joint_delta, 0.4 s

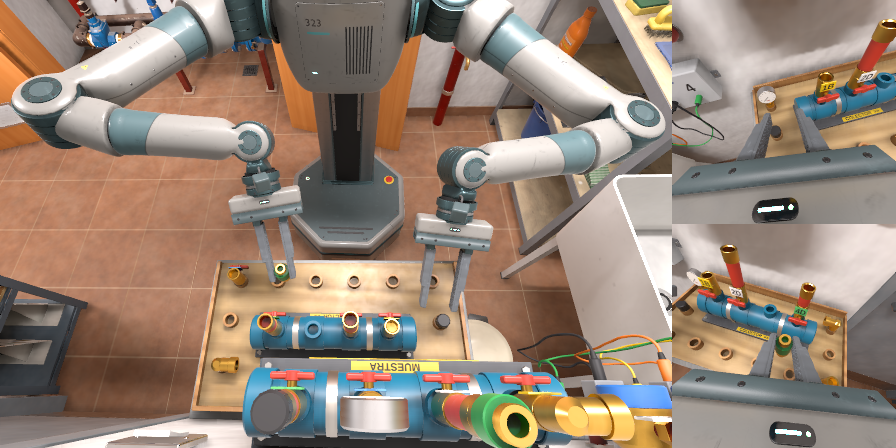R joints 99 38 -100 130 -138 76 89, 640 -97 149, 74 17 -66, 22 -98 0, 28. L joints 78 50 -79 127 -143 78 72, 681 211 133, 77 -8 -64, -10 -99 0, 46. Torso joints 686. Base. Camera 835 49 796, -43 -6 -90, -5 100 -4

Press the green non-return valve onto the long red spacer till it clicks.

R571396550382617493446490 L441538481491432445508500 T499 B500500500
